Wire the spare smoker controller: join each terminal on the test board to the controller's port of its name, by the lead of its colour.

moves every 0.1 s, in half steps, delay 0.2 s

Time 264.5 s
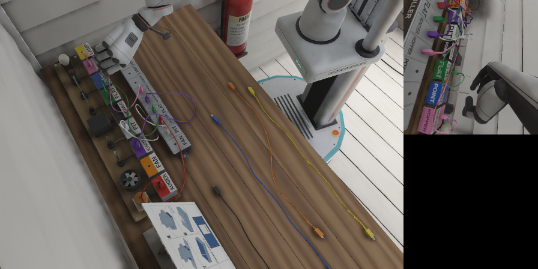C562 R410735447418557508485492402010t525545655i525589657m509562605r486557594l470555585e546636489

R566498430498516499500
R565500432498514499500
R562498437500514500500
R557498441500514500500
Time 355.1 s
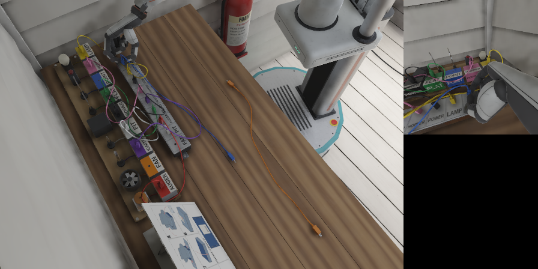C562 R416765475504575434400502496000t524551654i527578657m509564589r485562580l469559572e529659519

R504488498t500494501i498509500m500500512l501498509
R504478493501500503500t500494502i498509501
R505472491502500504500t500497501i499503501r500500503l501499503
R504474493502500504500r500500502l501500502
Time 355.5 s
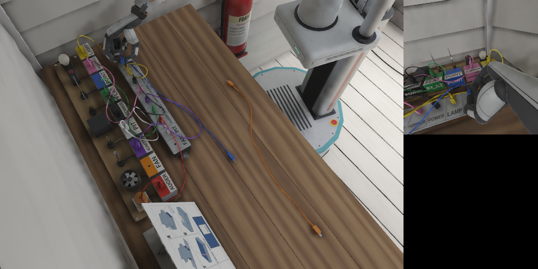C562 R416764475504575434400502497006t524547654i525586656m509562603r486557591l469556582e530657519

R503484495
R501492498t500501500i500499500
hold
hold
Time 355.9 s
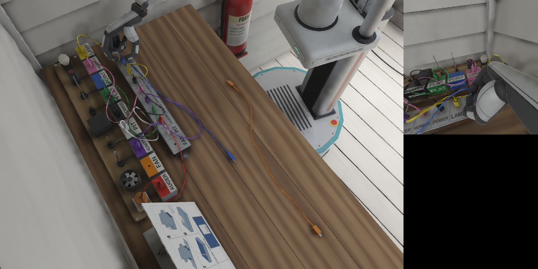C562 R416760473502576435400500497009t524545655i525588657m509562605r486557594l470556585e532654518

hold
Rt500502500i500496500
Rt500504500i501494500
Rt500504500
Rt500504500i501494500
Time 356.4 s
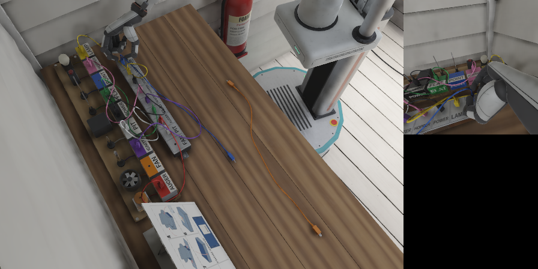C562 R416760473502576435400500497006t524547655i525586657m509562605r486557594l470556585e531654518

Rt500503500i501494500
Rt500503500i501494500
Rt500504499i500494499
Rt500504498i500495497r500500499l500500499
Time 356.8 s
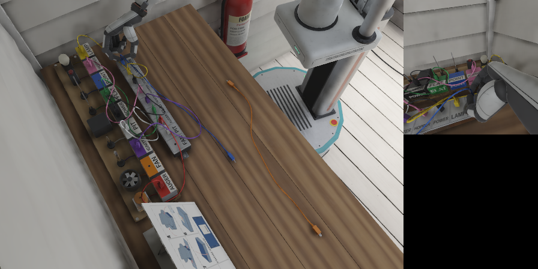C562 R416760473502576435400500497000t524552655i526579658m509562605r486557594l470556585e531654518

Rt502514492i503486490m500500497r500500496l500500497
Rt503523486i505478484m500500495l501500496
Rt503526484i505475482r500500496l501501496
Rt503527485i504474482m500500495r500500496l501501496
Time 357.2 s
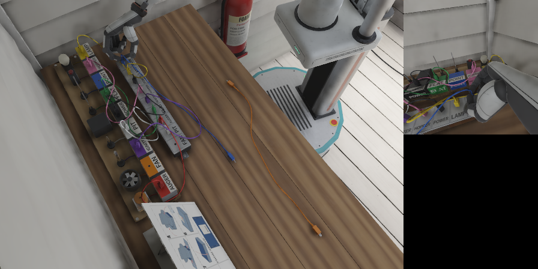C562 R416760473502576435400500497000t525552655i527578658m509562603r486557591l469556583e531654518

Rm500500496r500501496
Rm500500496r500501496l501501497
Rm500500496r500501496l500501497
R502500501m500500496r500501496l500501497
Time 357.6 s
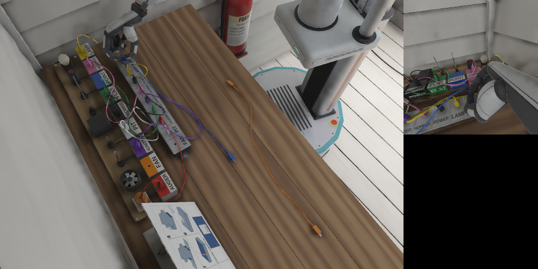C562 R416760473502576435400500497000t524552655i527579658m509562597r486558586l470557578e532654518

R502504501m500500496r500501496l500501497
R502510501m500501496l500501497
R502516501r499502497
R502522501
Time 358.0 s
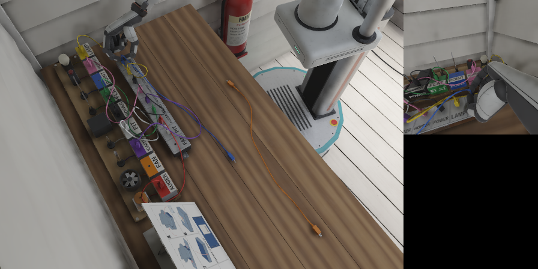C562 R416760473502576435400500497000t525552655i527579658m509562592r486559582l469558574e531655518

R503524499
R503522499
R504526500
R503532499
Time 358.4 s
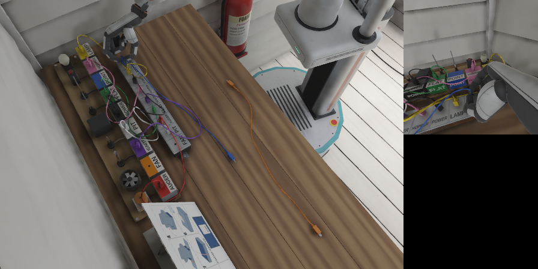C562 R416762473502576435400499497000t526551655i527578658m509563590r485560580l469559572e530656518

R503538499
R503538499
R504534500
hold
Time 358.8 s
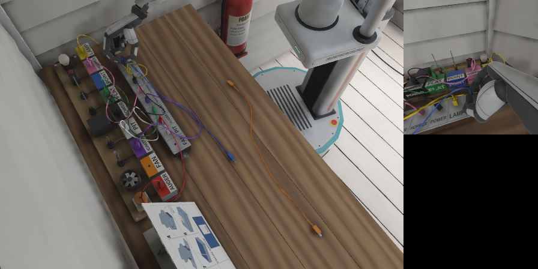C562 R416763473501576435400499496000t528551655i527577656m509563590r485560580l469559572e530657518

hold
R504526500t500515493i502487493
R504518500t499500500i500499500
R506510499t500499500i500501500
R506502499t499498500i499502500
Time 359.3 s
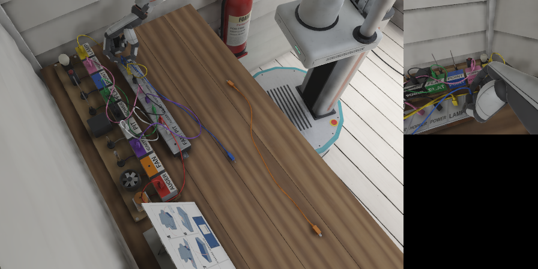C562 R416763474501576435400499497000t529550655i528577656m509563590r485560580l469559572e530657518

R506496499t499498500i499503500
R504492500t499497500i499503500
R503488511t498494500i498509500m500499506r500500504l500500503
R504480521t498497500i499507500m500499508r500498505l500499505
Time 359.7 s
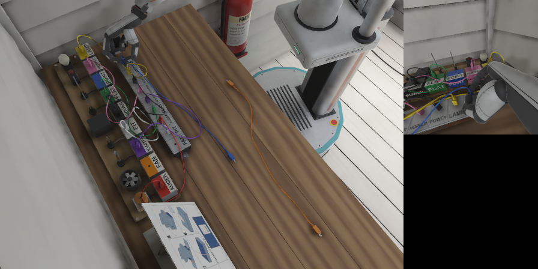C562 R416763474502576435400500497003t528548655i527580656m509563590r485560580l469559572e530656518

R509458524t498500500m500500509r501496506l502496506
R517436518500496500500t498502500m500500508r500498507l501498507
R536430491502492501500i499500500m500500507r500499506l500500504
R553440460502490501500r500501505l500501504
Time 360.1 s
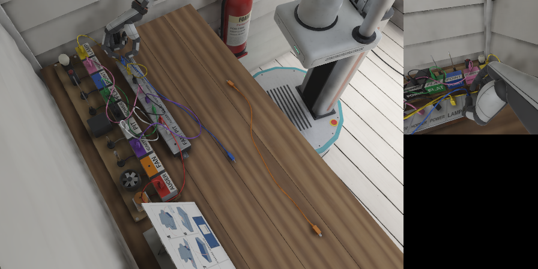C562 R417757478502575434400499497009t526545655i526588656m509562599r486557586l469556578e534651520

R566458435503488499500r500500503
R572476429503486499500r500500503l501499503
R574490428502486501500m500500501l501499501
R576496427502486501500l501499501
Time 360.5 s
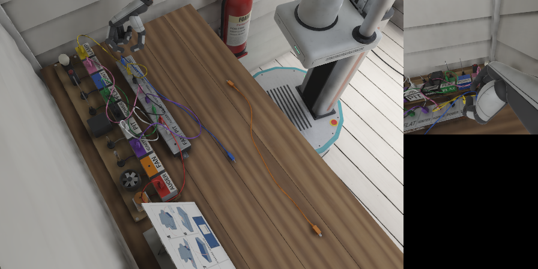C562 R431745466506577436401499488008t525546655i525588656m509562604r486557593l469556584e543639515

R576498427503486499500
R574498428503486499500
R574498428502486501500
R573498430500488500500
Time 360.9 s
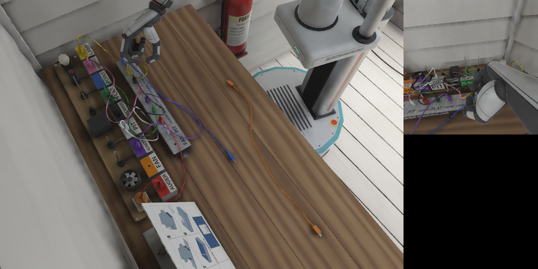C562 R447745450512578439402498479008t525546655i525588656m509562605r486557594l470555585e550632509

R574498428500488500500
R573500430503488499500
R573500430503486499500
R573498430502486501500
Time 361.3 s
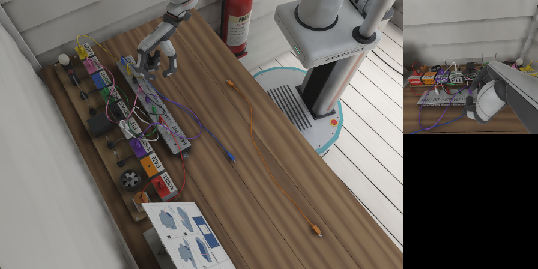C562 R461745436515579441404498472008t525546655i525588656m509562605r486557594l470555585e557628503

R573498430502488501500
R574498428502488501500
R575498431500488500500
R573498430500488500500
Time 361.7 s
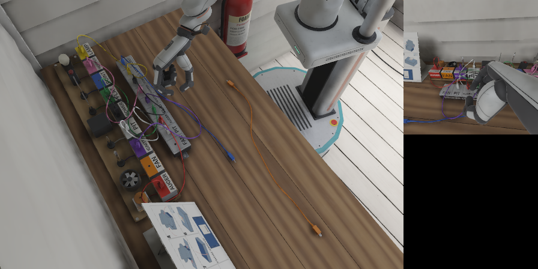C562 R477745420520581444407498463008t525546655i525588656m509562605r486557594l470555585e563625498

R572500432502488501500
R573504430502486501500
R571512433502488501500
R570524435502488501500
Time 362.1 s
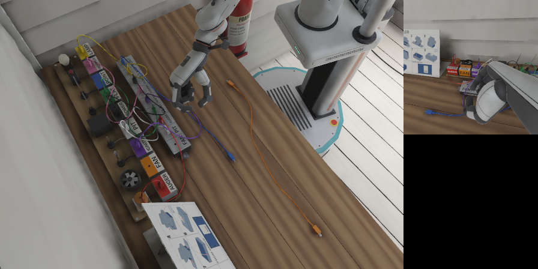C562 R494746404525582448411498454008t525546655i525588656m509562605r486557594l470555585e568623492

R564538441500488500500
R555548449500490500500
R543552461500490500500
R533552473500492500500
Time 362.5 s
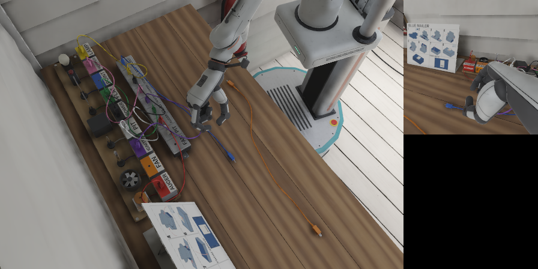C562 R508753390529583452415498447008t525546655i525588656m509562605r486557594l470555585e569626484

R519542484
R516534489
R510520495499500502500
R506508499
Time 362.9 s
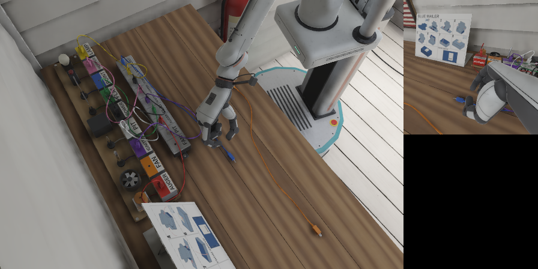C562 R515764383531583453418498443008t525546655i525588656m509562605r486557594l470555585e565632477

hold
R502500501
hold
R501498503
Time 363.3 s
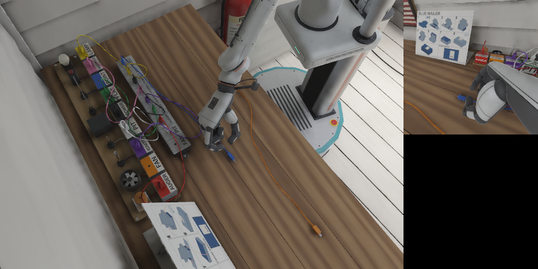C562 R516766383530583453418498443008t525546655i525588656m509562605r486557594l470555585e565632476

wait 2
R501498506
hold
R500496504
hold
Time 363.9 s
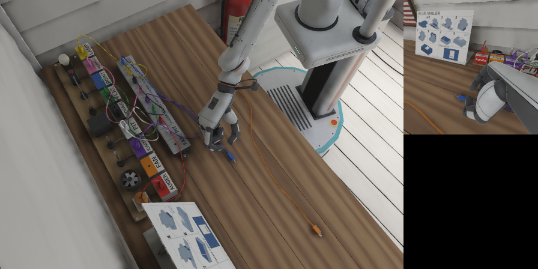C562 R516766383530583453418498443008t525546655i525588656m509562605r486557594l470555585e565632476

hold
hold
R509508494500498500500
R515520483
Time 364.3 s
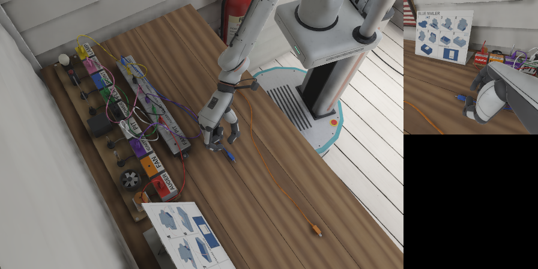C562 R515766383530583453418498443008t525546655i525588656m509562605r486557594l470555585e565632476

R519530477500498500500
R520534475
R515532483500498500500
R510524492
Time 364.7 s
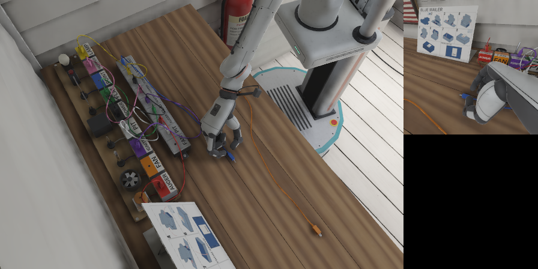C562 R519772378532583454419498441008t525546655i525588656m509562605r486557594l470555585e564637471

R503514499
R502510501
hold
hold
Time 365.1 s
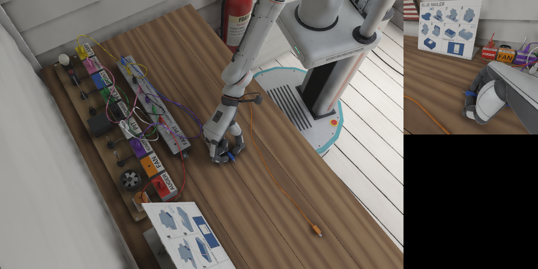C562 R520776377532583454420498441008t526546654i525588656m509562605r486557594l470555585e562639469

Rt498502501i500498501
Rt499504501i501496501
hold
Rt498504500i500495500
Rt498503500i500495500
Ri500495500
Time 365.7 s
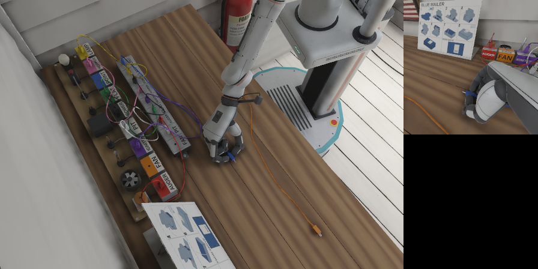C562 R520776376532583454420498441003t526549655i526584657m509562605r486557594l470555585e562639469

Rt498499500i500499500
Rt498500499i500499499m499500499r500500499l500500499
R502504504t499502499i501498499m500500495r500500496l501500496
R502498504
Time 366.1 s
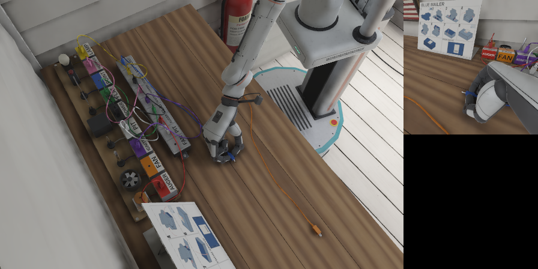C562 R520776376532583454419498441000t526549654i526580656m509562605r486557594l470555585e562639469

R502490504t499503500i500497499m500500495r500500496l501501496
R501476503m500500496r500500496l501501496
R501466503i500498499m500500496r500500496
R501470503m500500496r500501497l500501497
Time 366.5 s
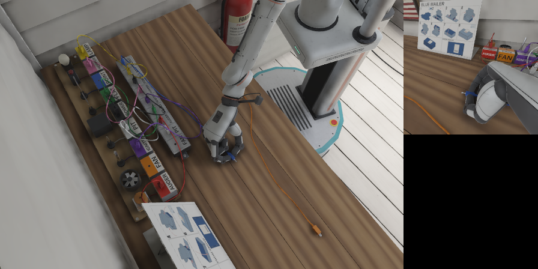C562 R520774376532583454419498441000t525550654i526580656m509562599r486557588l470556579e563638470

R501480503m500500498r499502498l500501499
hold
Rm500500501r499501500l500500501
hold
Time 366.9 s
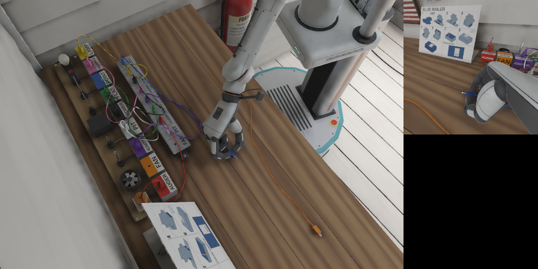C562 R520770377532583454419498441000t525550654i526580656m509562595r486558585l470558577e565635471

hold
R498484503499498502500t501505498i501496498m500500501r500501501
R495468504500496504500t501509496i501492496m500500499r500501499l501500499
R484442507503494511500t502513494i502488494m500501497r500501497l501501498
R473424509507490519500t501511496m500500496r500501496l501501497
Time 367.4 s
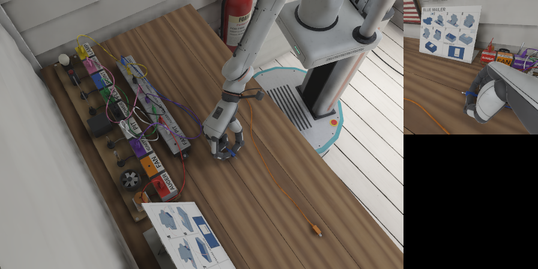C562 R519767377531584455420497440000t525551654i526580656m509562596r486559586l469557578e566634473

R462408512509486524500t501512495i502487494m500501496r500501496l500501497
R456408515509484527500t502515493i503485492m500501497r500501497l500501497
R446416516508482529500t502517491i503483490m500501497r500502498
R435428519508482529500m500501498r500502498
